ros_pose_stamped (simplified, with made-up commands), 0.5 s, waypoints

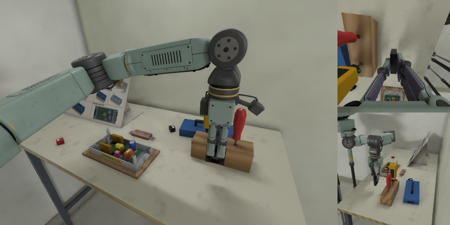R 618 -292 919, 1 -1 -100, -99 -13 -1, 14. Base. Camera 274 -333 1182, 80 42 -43, 46 -89 -3
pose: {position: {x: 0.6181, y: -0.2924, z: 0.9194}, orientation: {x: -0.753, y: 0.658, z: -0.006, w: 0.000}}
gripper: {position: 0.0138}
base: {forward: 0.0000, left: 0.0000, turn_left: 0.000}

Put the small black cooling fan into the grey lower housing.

pose: {position: {x: 0.5710, y: -0.1230, z: 0.9372}, orientation: {x: -0.537, y: 0.844, z: -0.002, w: -0.002}}
gripper: {position: 0.0000}
base: {forward: -0.0002, left: 0.0001, turn_left: 0.000}
